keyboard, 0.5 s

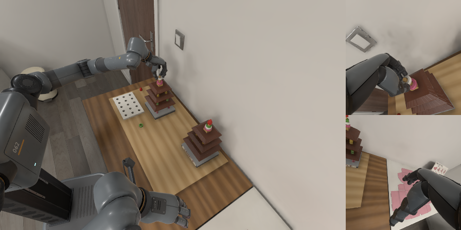R 6 570 104, 0 100 -1, 100 0 -6, 96, tips 17 -13 122, 29 106 123, 6 107 125, -18 107 121. L -43 590 766, 3 100 0, -78 3 -62, 19, tips 16 -28 124, 25 -66 125, 6 -62 125, -13 -42 59. Base. Camera 1664, 4 77 64, 100 -5 0

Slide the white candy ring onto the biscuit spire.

L> f20 x15
